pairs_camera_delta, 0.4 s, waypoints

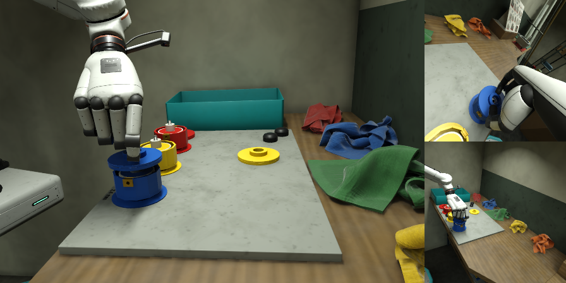R -144 29 606, 5 95 30, 24 28 -93, 20, tips 24 37 154, 24 94 156, 9 64 89, -15 61 79, -31 59 72. Base. Camera 1095, -5 -95 -30

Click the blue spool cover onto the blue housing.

position x=+0 y=+11 z=+3 rotation rx=+0.5 ry=+0.0 rz=+0.0 grip=-15 thumb thumb_x=+0 thumb_y=+6 thumb_z=-2 index index_x=+1 index_y=-5 index_z=-2 middle middle_x=+0 middle_y=+0 middle_z=+0 ring ring_x=+0 ring_y=+0 ring_z=+0 little little_x=+1 little_y=+0 little_z=+0 | base forward=+0 left=+0 turn_left=+0.0
